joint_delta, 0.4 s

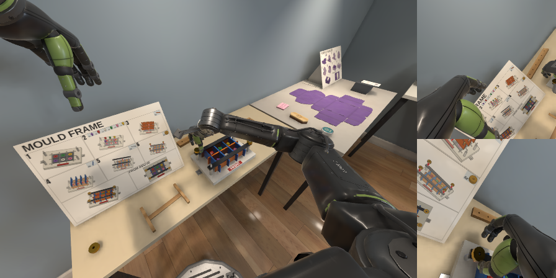R joints 70 35 -72 102 46 -77 54, 549 -108 93, 0 0 -100, 99 16 0, 41, tips 8 17 124, 24 74 125, 6 73 125, -10 41 66, -22 39 59. L joints 124 36 -77 101 90 -102 64, 443 126 424, 0 0 -100, -100 0 0, 96, tips 15 12 123, 21 -106 124, 4 -106 125, -13 -107 122, -28 -104 102. Torso joints 356. Base. Camera 102 -26 551, 70 -21 -68, -29 -96 0

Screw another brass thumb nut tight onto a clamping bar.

R492511500540493484522498t507503501i500500500m500501500l500500500 L499500500499499501499500 B500500500
